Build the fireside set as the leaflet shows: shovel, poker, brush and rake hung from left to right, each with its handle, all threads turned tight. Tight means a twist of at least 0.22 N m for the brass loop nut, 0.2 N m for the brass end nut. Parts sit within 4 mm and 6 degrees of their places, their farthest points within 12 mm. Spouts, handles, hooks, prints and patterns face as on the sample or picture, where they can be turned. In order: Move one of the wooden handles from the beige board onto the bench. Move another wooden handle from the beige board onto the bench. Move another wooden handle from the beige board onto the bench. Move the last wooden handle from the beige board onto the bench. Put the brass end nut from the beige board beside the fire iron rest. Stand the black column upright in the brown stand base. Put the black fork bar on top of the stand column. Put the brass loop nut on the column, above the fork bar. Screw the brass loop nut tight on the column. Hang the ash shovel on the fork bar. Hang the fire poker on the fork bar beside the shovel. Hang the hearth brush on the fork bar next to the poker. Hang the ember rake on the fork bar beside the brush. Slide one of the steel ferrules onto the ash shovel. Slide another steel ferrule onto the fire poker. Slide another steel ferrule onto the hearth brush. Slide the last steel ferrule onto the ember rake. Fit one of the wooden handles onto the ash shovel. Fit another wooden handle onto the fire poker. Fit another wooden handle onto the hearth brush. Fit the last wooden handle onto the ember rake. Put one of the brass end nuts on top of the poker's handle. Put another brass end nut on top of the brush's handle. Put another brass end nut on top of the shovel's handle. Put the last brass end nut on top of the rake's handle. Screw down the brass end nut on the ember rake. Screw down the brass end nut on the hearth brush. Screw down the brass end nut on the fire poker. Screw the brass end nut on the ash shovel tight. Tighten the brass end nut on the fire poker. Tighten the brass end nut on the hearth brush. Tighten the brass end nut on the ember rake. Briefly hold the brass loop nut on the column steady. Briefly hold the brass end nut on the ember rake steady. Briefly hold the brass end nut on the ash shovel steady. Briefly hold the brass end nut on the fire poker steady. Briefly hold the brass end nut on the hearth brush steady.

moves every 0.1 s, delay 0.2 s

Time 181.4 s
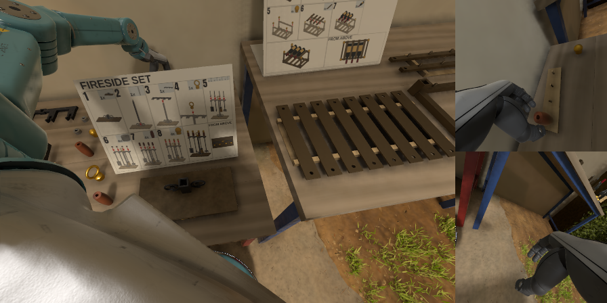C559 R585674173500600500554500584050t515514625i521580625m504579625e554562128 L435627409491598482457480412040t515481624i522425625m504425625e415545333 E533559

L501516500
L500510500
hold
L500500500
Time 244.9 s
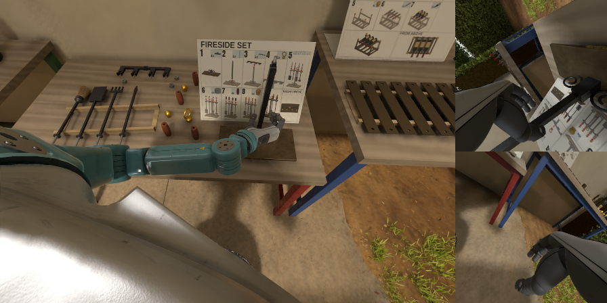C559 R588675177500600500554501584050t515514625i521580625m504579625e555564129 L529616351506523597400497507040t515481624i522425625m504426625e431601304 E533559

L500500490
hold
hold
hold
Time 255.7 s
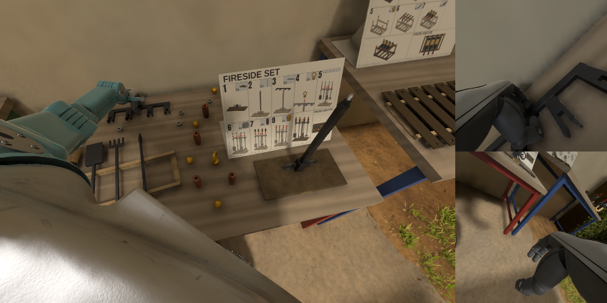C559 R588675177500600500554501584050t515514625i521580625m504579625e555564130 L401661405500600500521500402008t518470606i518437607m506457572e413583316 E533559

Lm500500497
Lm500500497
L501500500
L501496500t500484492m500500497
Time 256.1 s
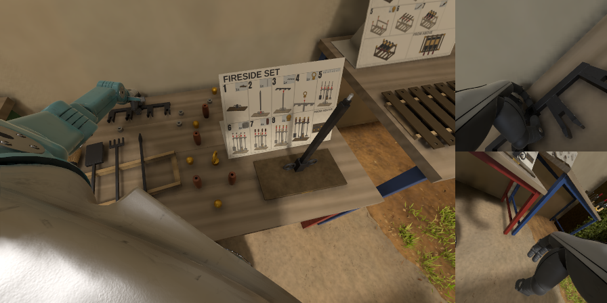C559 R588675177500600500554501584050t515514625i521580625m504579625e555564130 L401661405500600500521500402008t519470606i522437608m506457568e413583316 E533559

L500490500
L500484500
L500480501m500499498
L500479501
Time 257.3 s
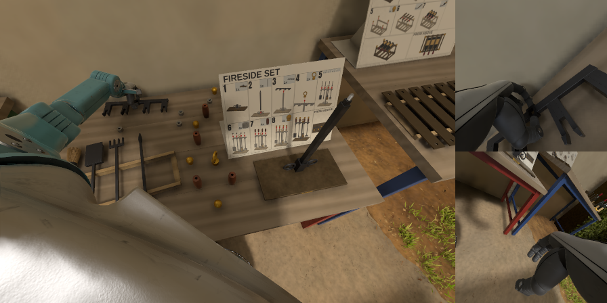C559 R588675177500600499554501584050t515514625i521580625m504579625e555564129 L401652405500600500521500402008t518470607i523438609m506456563e406581312 E533559

L523465496499498499500
L533466494499497500500
L540468493499496500500
L543469493499496500500t504483490m500499500e500497503
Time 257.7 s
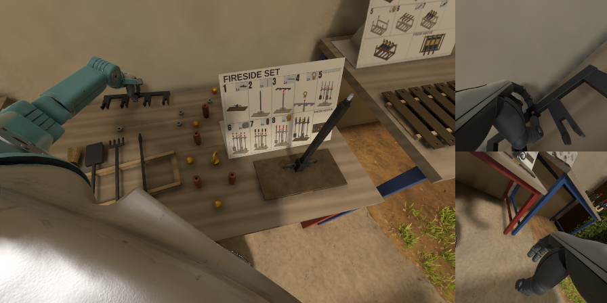C559 R588675177500600499554501584050t515514625i521580625m504579625e555564129 L407640404500600500522500403008t518470607i523438609m506456563e401577310 E533559

L543470493499496499500e504498506
L543470493499496499500e508500508
L543470493499496499500e512502510
L543471492499497500500e516503512
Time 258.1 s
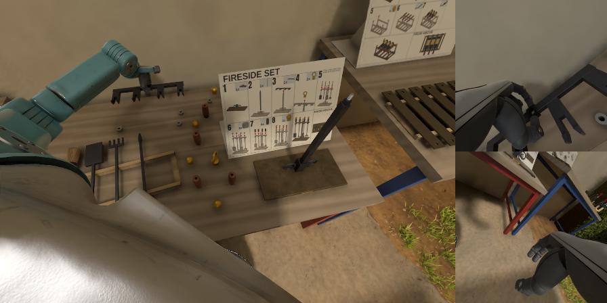C559 R588674177500600499554501584050t515514625i521580625m504579625e555564129 L425627400500600499528499404008t519469607i523438609m506455563e400576310 E533559

L542470493499497500500e519504514
L543470493499496500500e523504516
L542471493499496500500e526503517
L541472493499497499500e527502516
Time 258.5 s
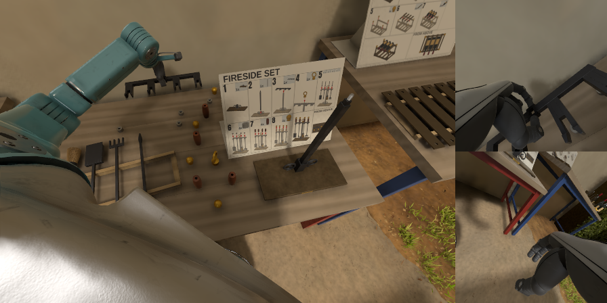C559 R588674177500600499554501584050t515514625i521580625m504579625e555564129 L443616397500600499534499406008t519469607i523438609m506455563e407577315 E533559

L537474493499497499500e527501515
L528479495e522500512
L519485497499499500500e516499508
L510492498499499500500t504483491i499517489e508499505
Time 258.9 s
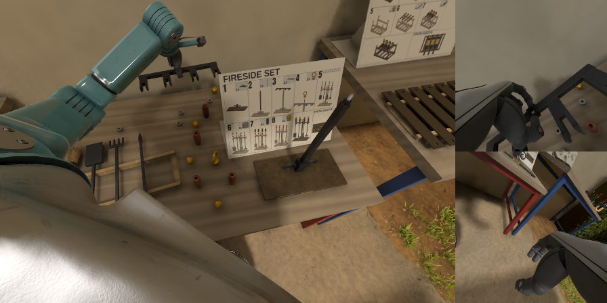C559 R588674177500600499554501584050t515514625i521580625m504579625e555564129 L459605395500600498538498408008t519469607i523438609m506455563e418579322 E533559

Le502499502
hold
Li503515491
hold
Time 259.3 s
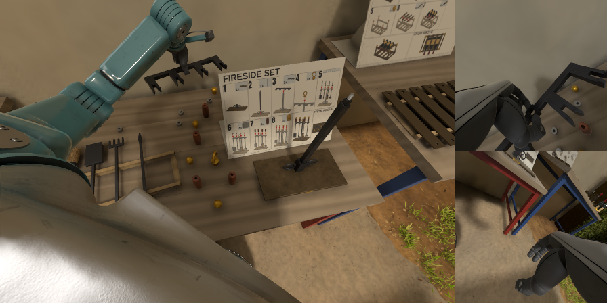C559 R588674177500600499554501584050t515514625i521580625m504579625e555564129 L463603394500600498539498408009t524470608i518438608m506455563e422578324 E533559

hold
Lt499483490
L500497499
hold
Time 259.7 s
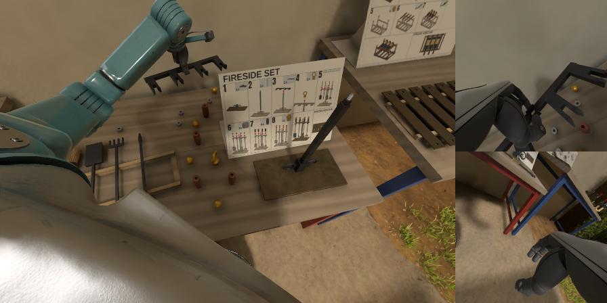C559 R588674177500600499554501584050t515514625i521580625m504579625e555564129 L463603394500600498539498408008t523470608i518438608m506455563e422578324 E533559

hold
hold
R500498500 L500495500
R500493500e499495498 L500489499500500499500e504496497
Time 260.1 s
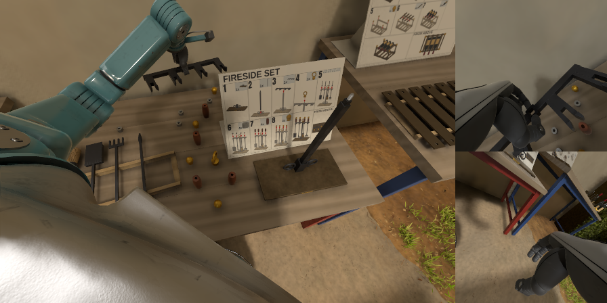C559 R588674177500600499554501584050t515514625i521580625m504579625e555564129 L463603394500600498539498408008t521470608i518438608m506455563e422578324 E533559

R500487500e499489497 L499481499e507491495
R500480500e499483495 L499475499e509485494
R500475500501500500500e498478494 L500471499500500500500e509482496
R501473500e498477493 L500470500e509481497
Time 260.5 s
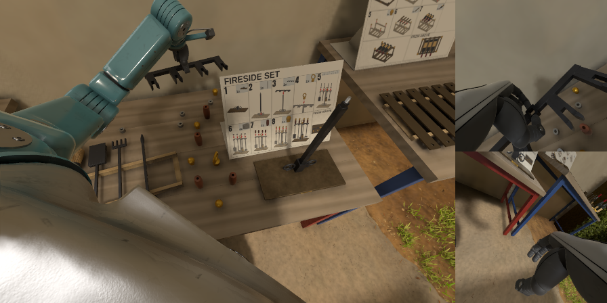C559 R589674179500600500555501584050t515514625i521580625m504579625e555565130 L464602395500600498539498408008t521470608i518438608m506455563e425581325 E533559

R500478499e498481495 L501475500e507482496
R500481500e499483496 L501478500e506481496
R500481500e499483496 L500478499t499483490i503516491e505481496
R500480500e499482496 L500477499e505481496
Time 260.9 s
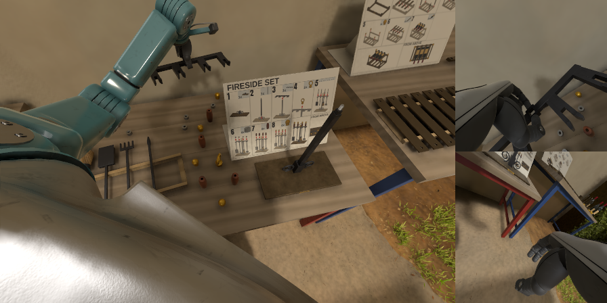C559 R591673182500600500554500584050t515514625i521580625m504579625e557565131 L466601399500600498539498408008t521470608i518438608m506455563e431582327 E533559

R500480499e499482496 L500478500e506481496
R499480499e499482496 L500478500e506480496
R499479499e499481496 L500477500e507480496
R500479499e499481496 L500478500e507480496
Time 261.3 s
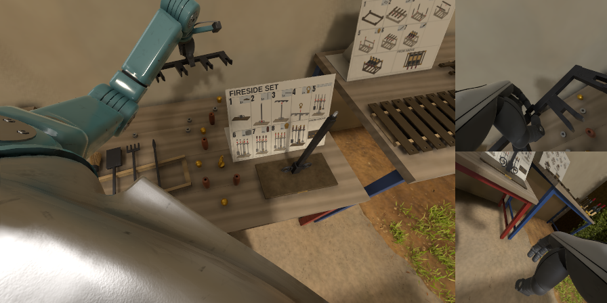C559 R593673185500600500555500584050t515514625i521580625m504579625e558567132 L468601402500600498539498408008t521470607i518438609m506455563e435583328 E533559

R500482499499500500500e499483497 L501480499e508481495
R500487499e499487499 L501485499e508483494
R500493500 Le508493495
hold
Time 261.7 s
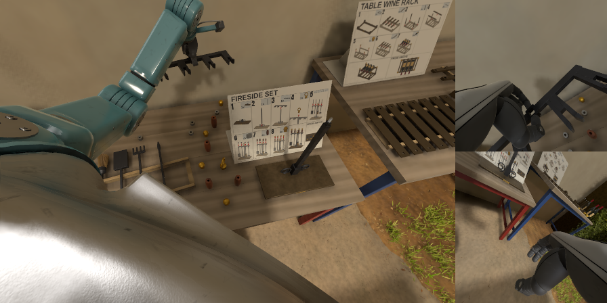C559 R595674188500600500555500584050t515514625i521580625m504579625e560568133 L470602405500600498539498408008t521470607i518438609m506455563e440584329 E533559

R500500500
hold
hold
L500496500
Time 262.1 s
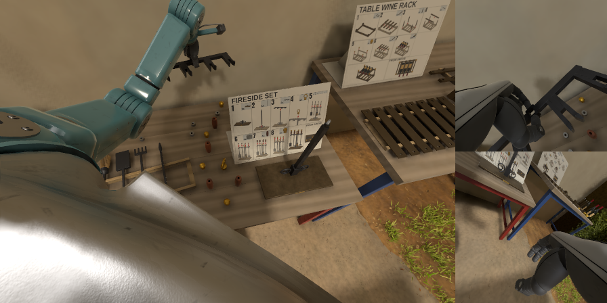C559 R595675188500600499555501584050t515514625i521580625m504579625e560568134 L470604405500600498539498408008t520470607i518438609m506455563e442585327 E533559

Lt498483490i503516490 B495496494
B484489482
B471481467
B460474456
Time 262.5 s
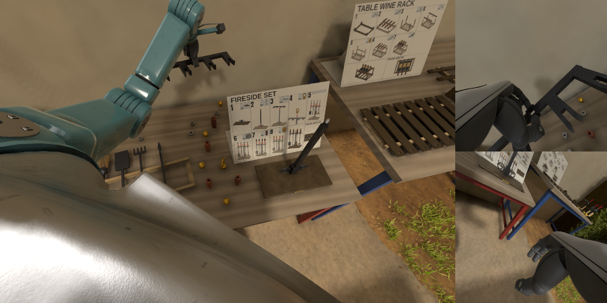C559 R595675188500600499555501584050t515514625i521580625m504579625e561568134 L470605405500600498539498408008t520469607i518437609m506455563e441585327 E533559

B454471450
B453470448
B457472451
B464477459
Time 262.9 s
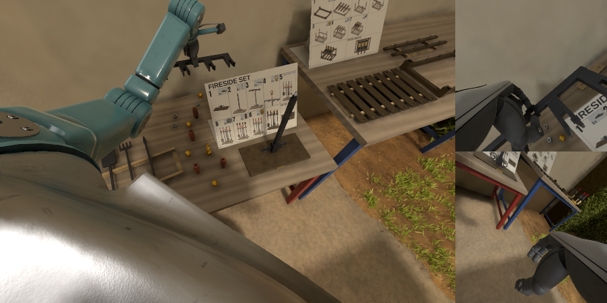C559 R595675188500600499555501584050t515514625i521580625m504579625e561568138 L470604405500600498539498408008t519469607i518437609m506455563e440585330 E533559

B475484471
B488493486
hold
hold
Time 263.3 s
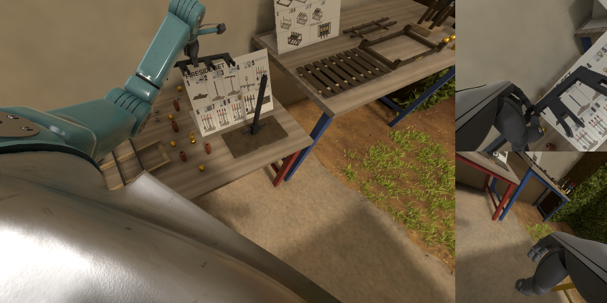C559 R595675189500600500555500584050t515514625i521580625m504579625e560568136 L470603406500600498539499408008t519469607i518437609m506455563e441585329 E533559

hold
hold
hold
hold
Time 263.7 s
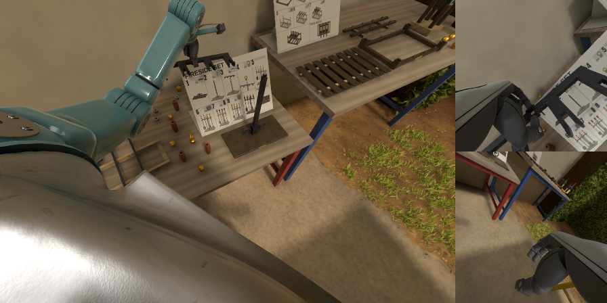C559 R595675188500600499555501584050t515514625i521580625m504579625e560568134 L470604405500600498539498408008t519469607i518437609m506455563e442585328 E533559

L510496498500499500500
L521493495500498500500
L534490493499497500500
L542489492499496500500
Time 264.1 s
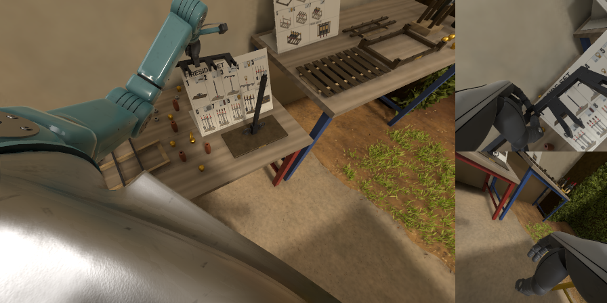C559 R595675188500600499555501584050t515514625i521580625m504579625e560568134 L473603405500600498540498408008t518469607i518437609m506455563e443585328 E533559

L547487491499496500500
L549487490499496500500
L550487490499496499500
L550487491499496499500
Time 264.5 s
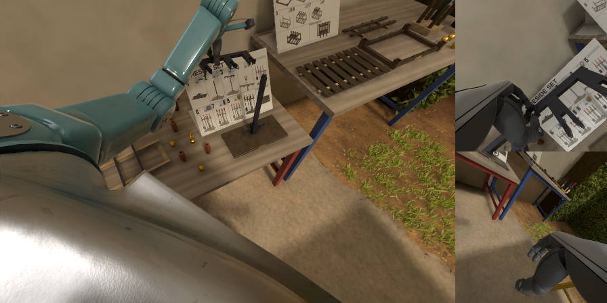C559 R595675188500600499555501584050t515514625i521580625m504579625e560568134 L490600401500600497545498411008t518469607i518437609m506455563e456582330 E533559

L549487491499496500500
L549487490500496500500
L550487490500496499500
L548488491499496499500
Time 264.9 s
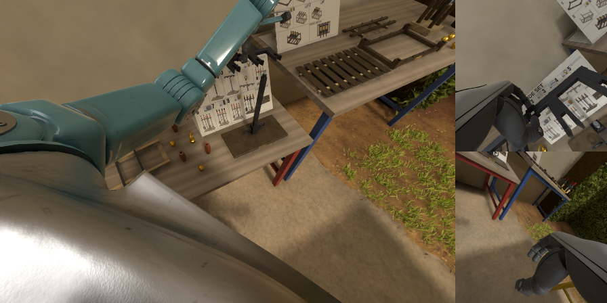C559 R595675188500600499555501584050t515514625i521580625m504579625e560568134 L511595398500600496550497414008t518469607i518437609m506455563e474575330 E533559

L539496492499497500500
L528506494500497500500
L515513497
L505514499
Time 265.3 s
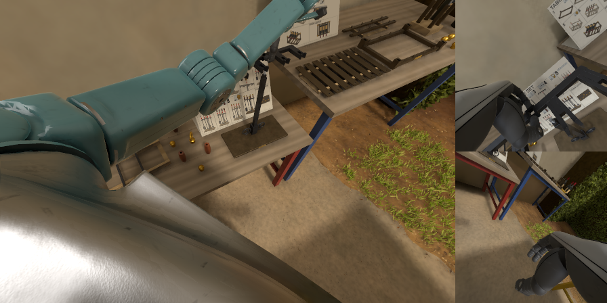C559 R595675188500600499555501584050t515514625i521580625m504579625e560568134 L530594394500600495555496417008t518469607i518437609m506455563e490564328 E533559

L500508500
hold
hold
hold
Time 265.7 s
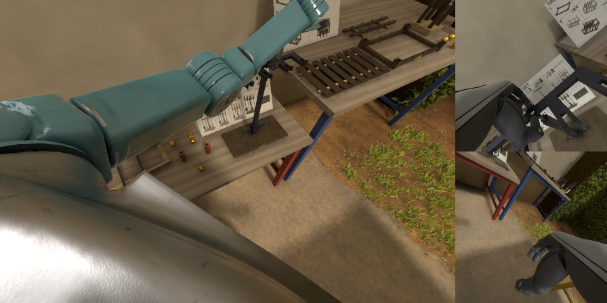C559 R595675188500600499555501584050t515514625i521580625m504579625e560568134 L532599394500600496556496417008t518469607i518437609m506455563e493563326 E533559

hold
hold
L499497500
hold
hold
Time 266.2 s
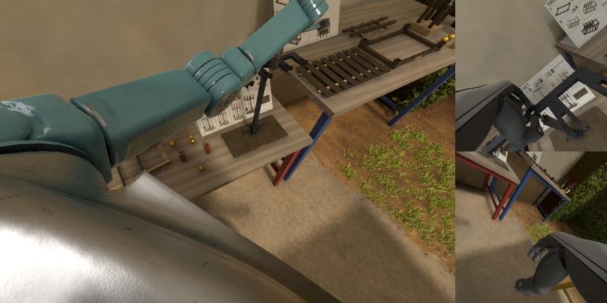C559 R595675188500600499555501584050t515514625i521580625m504579625e560568134 L532599394500600496556496417008t518469607i518437609m506455563e493563326 E533559

hold
L500499500500503498500
L500501499501506496500
L499504499502509495500
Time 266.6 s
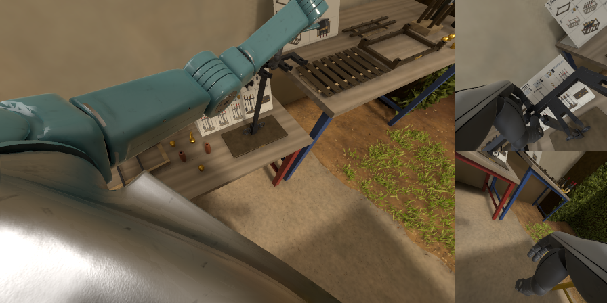C559 R595675188500600499555501584050t515514625i521580625m504579625e560568134 L532599394500600496556496417008t518469607i518437609m506455563e493563326 E533559

L499504499502510495500
L499504499502507496500
L499504499501504498500
L500506499
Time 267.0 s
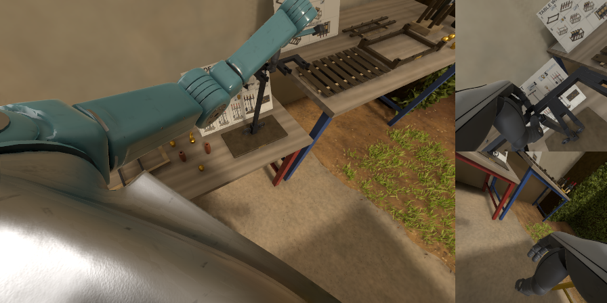C559 R595675188500600499555501584050t515514625i521580625m504579625e560568134 L532601394506600498544496411008t518469607i518437609m506455563e488571325 E533559

L500506500
L500506500
L500506500
L500506499
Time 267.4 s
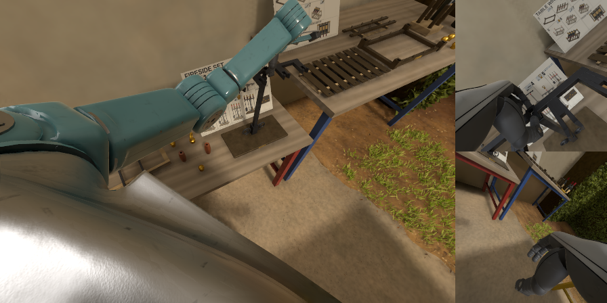C559 R595675188500600499555501584050t515514625i521580625m504579625e560568134 L532605394507600499542496409008t518469607i518437609m506455563e486575325 E533559

L500504499
L500501499
L500499500
hold
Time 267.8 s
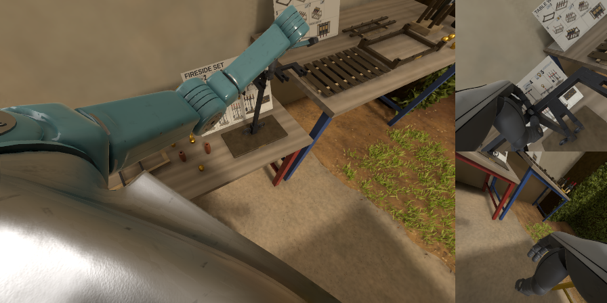C559 R595675188500600499555501584050t515514625i521580625m504579625e560568134 L532608394507600499542496410008t518469607i518437609m506455563e485576324 E533559

hold
L500501499t500481488i503519487
L499505499t501479487i504521486
L499508500t501479486
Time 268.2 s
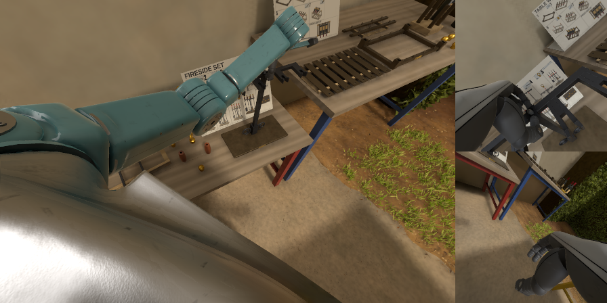C559 R595675188500600499555501584050t515514625i521580625m504579625e560568134 L532609394507600499542496410008t518469607i518437609m506455563e485576324 E533559

L499508500
L499508499
hold
hold
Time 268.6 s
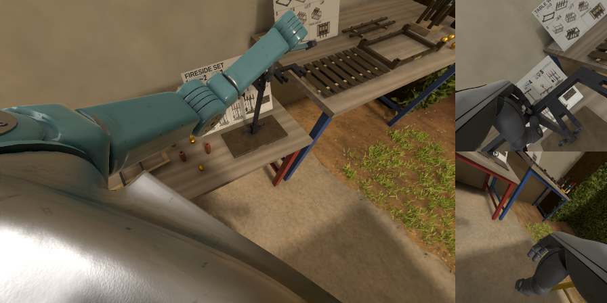C559 R595675188500600500555500584050t515514625i521580625m504579625e560568134 L532610395508600500542497409008t518470607i518437608m506455563e485576324 E533559

L500504499
L500503499t501483492i504517490e497499502
L500501499t500494497i501506497
L499500499t500501500i500499500
L499499499t500502500
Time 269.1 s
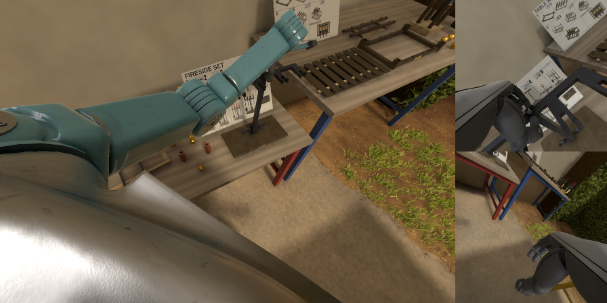C559 R595675188500600500555501584050t515514625i521580625m504579625e560568134 L532610394508600499542496409008t518470607i518437608m506455563e485576324 E533559

Lt500502500i500498500
Lt500503500i500498500
Lt499505500i499494500m500501502
Lt499510500i499490499m500501505
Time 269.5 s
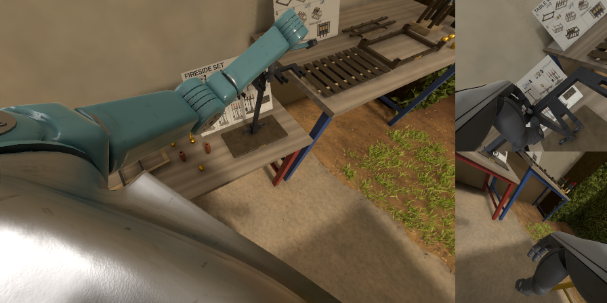C559 R595675188500600500555501584050t515514625i521580625m504579625e560568134 L532609394507600499542496410011t518472607i517436609m506455563e485576325 E533559

Lt499508499i499491499m500500506
Lm500500506
Lm500500505
Lm500501505
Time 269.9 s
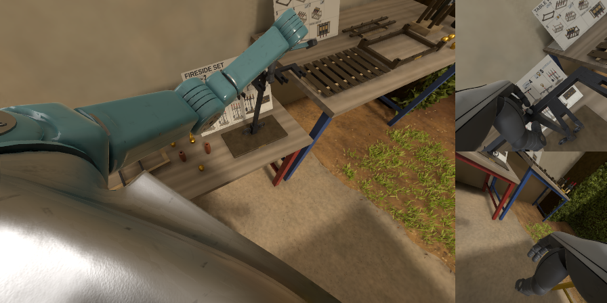C559 R595675188500600500555501584050t515514625i521580625m504579625e560568134 L532609394507600499542496410024t517481607i517426608m506456567e485576325 E533559

hold
L500501500
hold
hold
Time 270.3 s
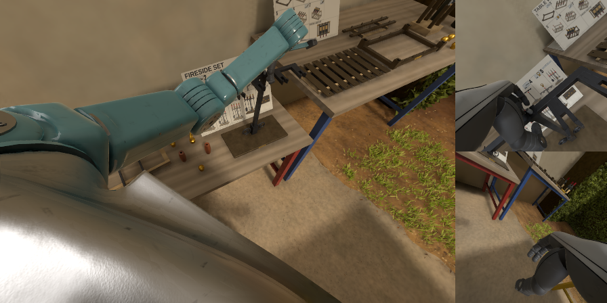C559 R595675188500600500555501584050t515514625i521580625m504579625e560568134 L532609394507600499542496410026t517482606i516424608m506456574e485576325 E533559

hold
L501492500
L501484501
L500475501
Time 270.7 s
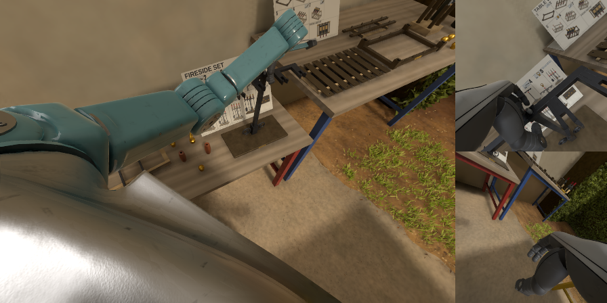C559 R595675188500600500555501584050t515514625i521580625m504579625e560568134 L532610394507600498542495410026t517482606i516424608m506456574e485576325 E533559

L499472500
L500476500
L500483500
L500491500
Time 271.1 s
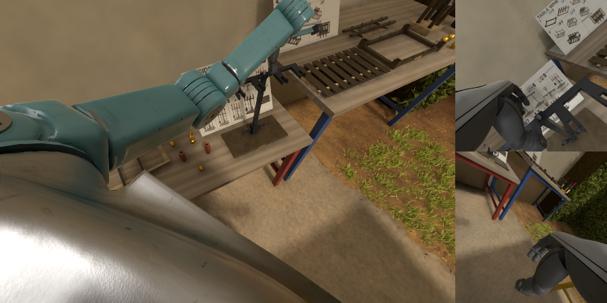C559 R595675188500600500555501584050t515514625i521580625m504579625e560568134 L532599394508600499542496409026t517482606i516424608m506456574e485573326 E533559

L500497500
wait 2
Lt500500501i500499502m500500501
Lt502504508i500493510m500499511
Lt503513515i501482516m499491531
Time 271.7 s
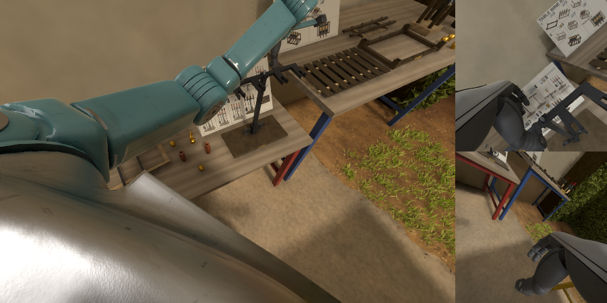C559 R595675188500600500555501584050t515514625i521580625m504579625e560568134 L532596394507600499542495410026t516482606i516424608m506456574e486571327 E533559

Lt498524515i503477513m498462546
Lt499525508i505483506m498441537
Lt498516502m499456518
Lt499506500i502495500m500475502
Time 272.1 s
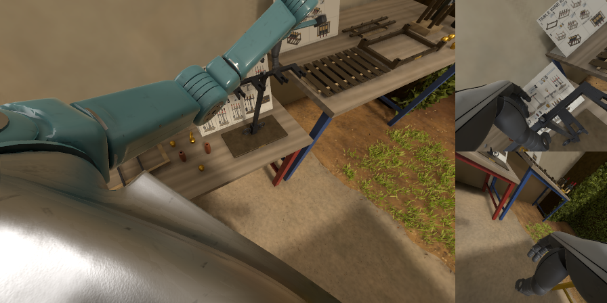C559 R595675188500600500555501584050t515514625i521580625m504579625e560568134 L532596394507600499542496410067t517501623i518401624m505435617e486571327 E533559

Lt498502499m500488499
hold
Lm500496500
hold
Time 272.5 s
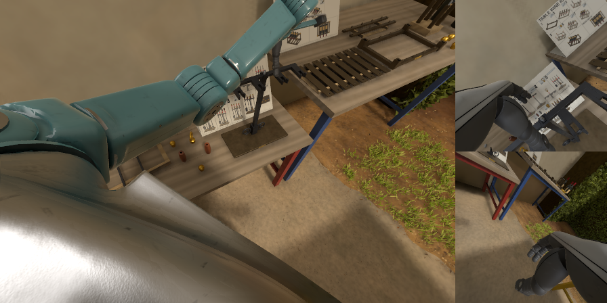C559 R595675188500600500555501584050t515514625i521580625m504579625e560568134 L532596394507600499542496410096t515512623i521395624m504396625e486571327 E533559

hold
L500493500t500492502i500508501m500505500
L500485500t500487502i500514501m500510500
L500477500t500486502i500514501m500512500
L500475500i500512500m500512500
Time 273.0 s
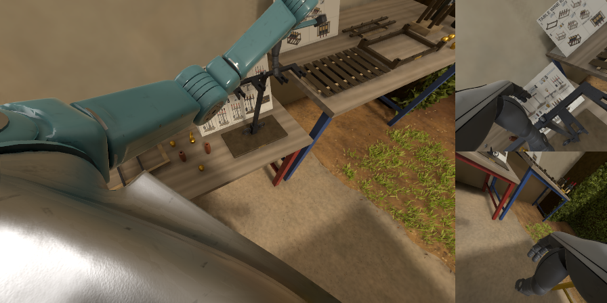C559 R595675188500600500555501584050t515514625i521580625m504579625e560568134 L532595394507600499542496410096t515510623i521397625m504395625e486570327 E533559

L500478500i500512500m500512500
L500485500i500511500m500512500
L500492500t500513498i500505500m500512500
Li500505500m500505500
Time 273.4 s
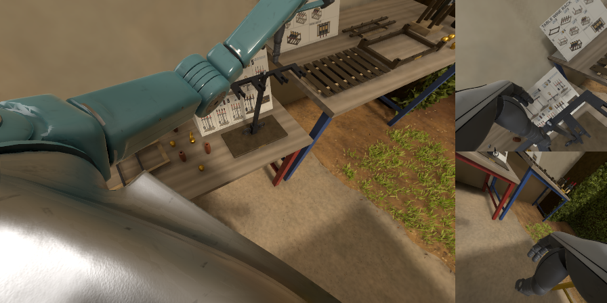C559 R595675188500600500555501584050t515514625i521580625m504579625e560568134 L532586394508600499542496410067t515495627i521415625m504410625e487566329 E533559

Lm500505500
Lt500495501m500500499
Lt501479502i500509498m500504499
Lt500496500i500501500m500502500
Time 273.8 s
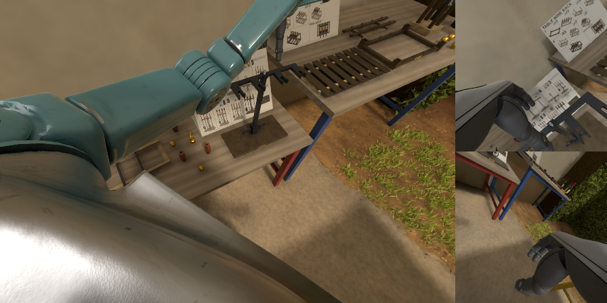C559 R595675188500600500555501584050t515514625i521580625m504579625e560568134 L532584394507600498542495410070t515507624i521423626m504421625e488564329 E533559

Lt500497498i500498500
Lt500499498
Lt500493499 B503499504
Lt500489500 B510495514
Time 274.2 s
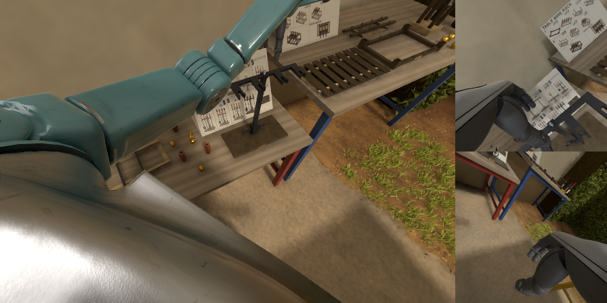C559 R595675188500600500555501584050t515514625i521580625m504579625e560568134 L532584394507600499542495410058t515497625i521426625m504423625e488564329 E533559

Li500505500m500503500 B521489528
Lt501477497i500515497m500508498 B532483541
Lt500497500i500499500m500499500 B541478553
Lt500501500 B548476563
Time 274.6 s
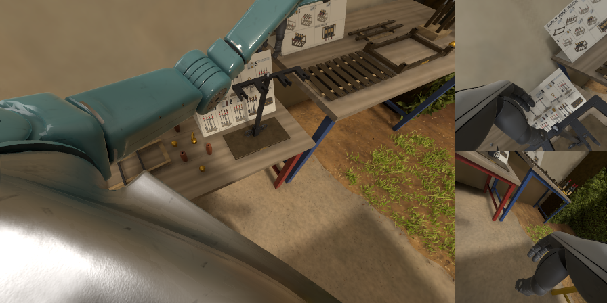C559 R595675188500600500555500584050t515514625i521580625m504579625e560568135 L532583394508600499542496410047t515487625i521425625m504424625e489564329 E533559

B553474569
B555473572
B554473571
B551475568
